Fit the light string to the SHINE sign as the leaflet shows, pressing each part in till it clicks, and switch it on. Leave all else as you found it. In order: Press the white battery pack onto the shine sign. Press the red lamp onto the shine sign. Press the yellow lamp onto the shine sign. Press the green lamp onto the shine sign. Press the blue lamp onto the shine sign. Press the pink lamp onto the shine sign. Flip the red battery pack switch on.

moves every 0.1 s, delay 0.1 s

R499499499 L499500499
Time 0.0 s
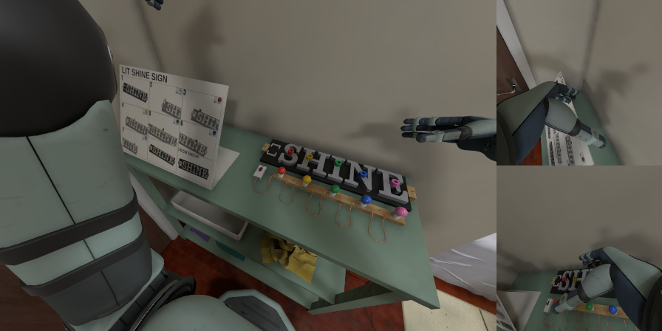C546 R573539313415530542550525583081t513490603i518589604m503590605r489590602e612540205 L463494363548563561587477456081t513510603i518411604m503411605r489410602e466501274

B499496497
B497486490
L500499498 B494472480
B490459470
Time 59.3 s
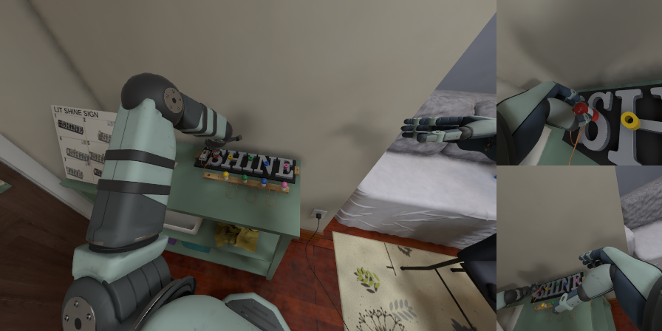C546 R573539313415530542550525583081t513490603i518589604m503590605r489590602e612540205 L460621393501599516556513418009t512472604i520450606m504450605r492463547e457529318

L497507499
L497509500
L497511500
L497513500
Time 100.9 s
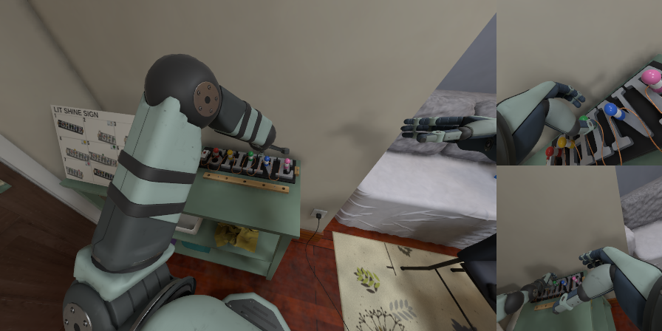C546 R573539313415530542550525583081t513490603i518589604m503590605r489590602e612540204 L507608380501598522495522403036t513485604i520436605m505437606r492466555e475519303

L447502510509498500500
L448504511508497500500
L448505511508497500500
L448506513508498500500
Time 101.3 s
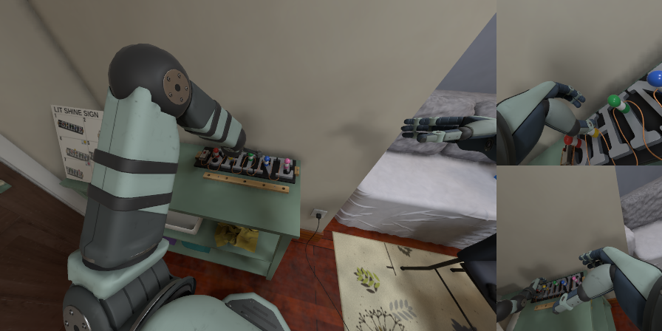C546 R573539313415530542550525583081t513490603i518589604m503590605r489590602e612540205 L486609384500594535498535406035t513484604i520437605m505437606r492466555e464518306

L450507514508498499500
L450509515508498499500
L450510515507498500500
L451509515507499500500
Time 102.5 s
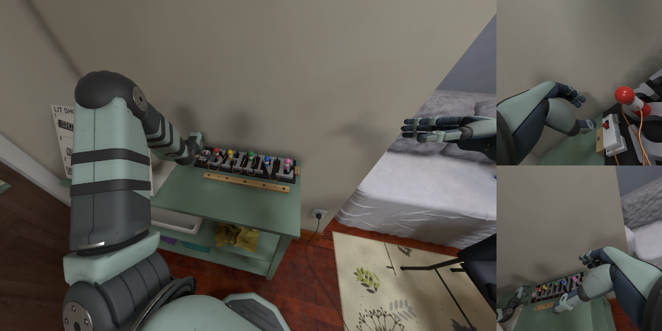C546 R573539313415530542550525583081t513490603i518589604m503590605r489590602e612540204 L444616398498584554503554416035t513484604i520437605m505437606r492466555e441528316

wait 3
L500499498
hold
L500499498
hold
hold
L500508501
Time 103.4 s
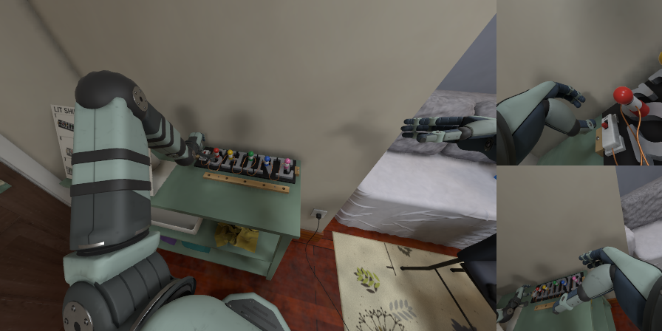C546 R573539313415530542550525583081t513490603i518589604m503590605r489590602e612540204 L444616397498584554503554416035t513484604i520437605m505437606r492466555e442528316

L500515502
L500515505
L500509507
L501504507
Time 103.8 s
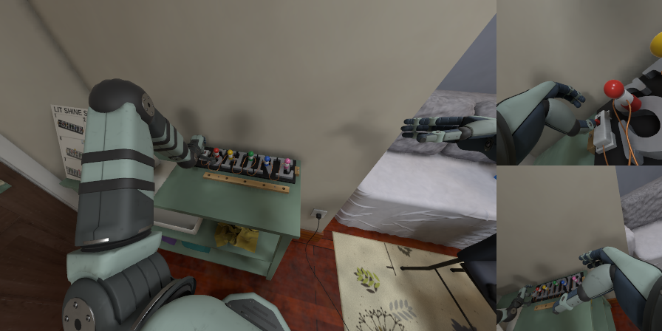C546 R573539313415530542550525583081t513490603i518589604m503590605r489590602e612540204 L444621399497584554503554416035t513484604i520437605m505437606r492466555e442532319

L502501507
L502500508
L501500508
hold
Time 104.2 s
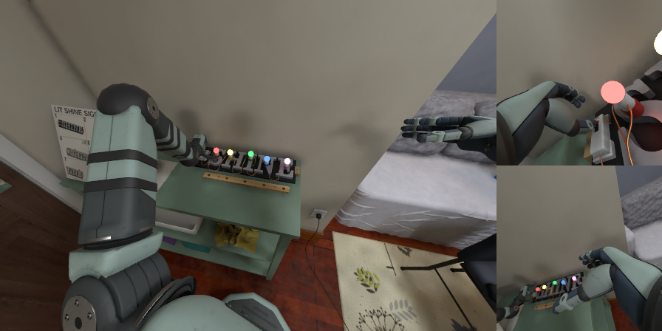C546 R573539313415530542550525583081t513490603i518589604m503590605r489590602e612540205 L445622403497584554503554416036t512485604i520437605m505437606r492466555e443534321

hold
L500500501
hold
L500499499
L499495492t502497501
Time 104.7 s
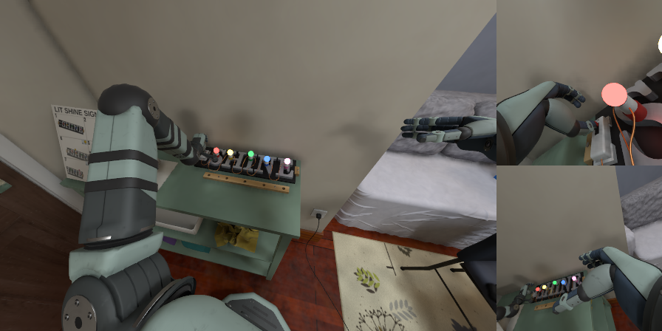C546 R573539313415530542550525583081t513490603i518589604m503590605r489590602e612540205 L445621403497584554503554416037t512486604i520437605m505437606r492466555e443534321

L499489484t502499501i500498500m500498500
L501481474t501503500i500497500m500496500
L505474466t500501500i500499500m500499500
L508471463t499504500i500497500m500497500
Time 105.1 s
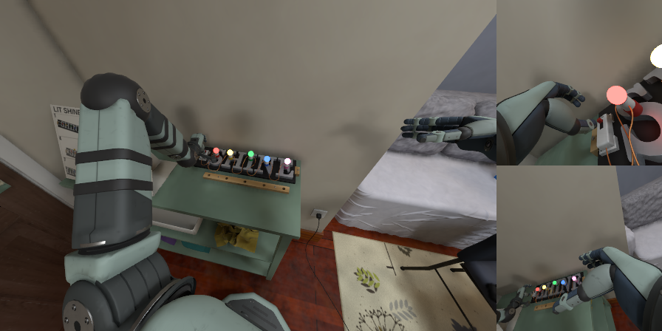C546 R573539313415530542550525583081t513490603i518589604m503590605r489590602e613539204 L446616395498584554503554416039t513486605i520435605m505434606r492466555e442529316

L510470462t499501500i500499500m500499500
L509472464t500504500i500496500m500496500
L508474467t500501500i500499500m500500499
L506480474t500504500i500497500m500497500
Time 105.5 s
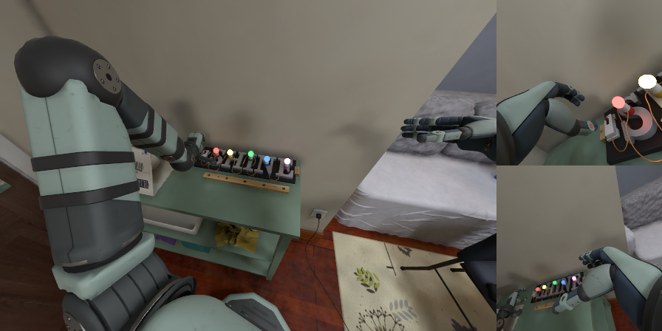C546 R573539313415530542550525583081t513490603i518589604m503590605r489590602e612540205 L450605381498584555503555416044t513489605i520432606m505432606r492466555e442516305

L504485481t500506500i500494500m500494500
L502493490t500507500i500493500m500492500
hold
hold
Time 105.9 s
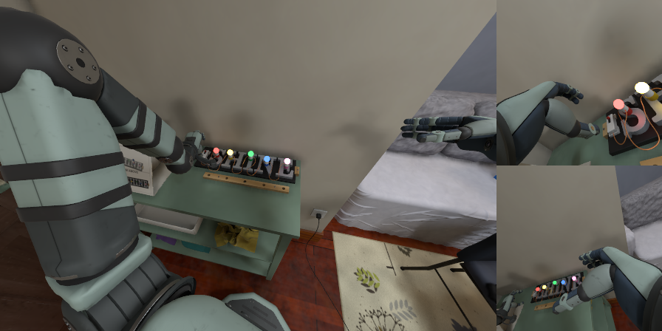C546 R573539313415530542550525583081t513490603i518589604m503590605r489590602e612540205 L451600375498584554503554416058t513495605i520425606m505425605r492466555e444510297

hold
L499499499
hold
hold
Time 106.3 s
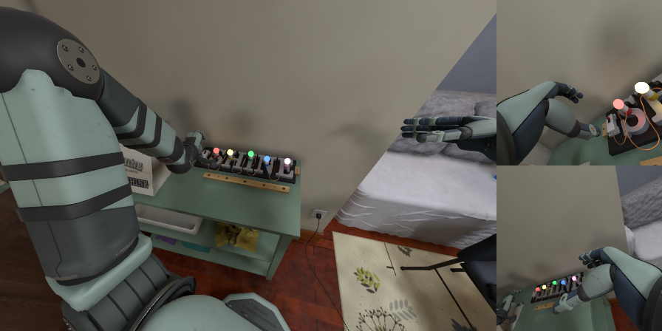C546 R573539313415530542550525583081t513490603i518589604m503590605r489590602e612540205 L451600375498584554503554416060t513496605i520425606m505424605r492466555e444510297

hold
hold
hold
hold
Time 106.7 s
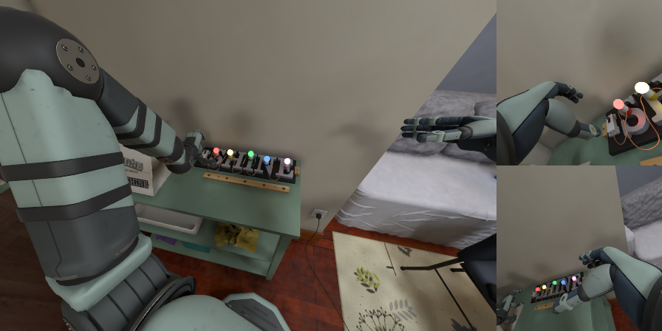C546 R573539313415530542550525583081t513490603i518589604m503590605r489590602e612540205 L451600375498584554503554416060t513496605i520425606m505424605r492466555e444510297

hold
hold
hold
hold
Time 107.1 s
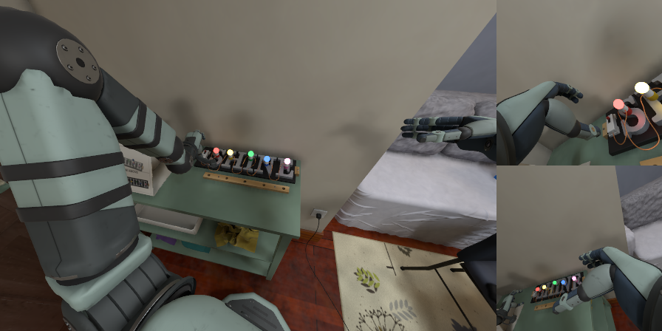C546 R573539313415530542550525583081t513490603i518589604m503590605r489590602e612540205 L451600375498584554503554416060t513496605i520425606m505424605r492466555e444510297

done
